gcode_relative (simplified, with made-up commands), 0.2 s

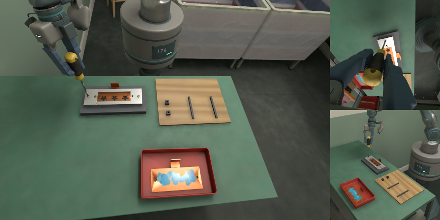R 349 -443 183, 21 6 -98, -59 80 -8, 31. Base. Camera 818 -427 604, -41 33 -85, 47 88 11

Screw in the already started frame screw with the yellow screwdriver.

G91 G1 X7.9 Y4.4 Z-0.5 A-0.1 B0.2 C-25.0 S21.9
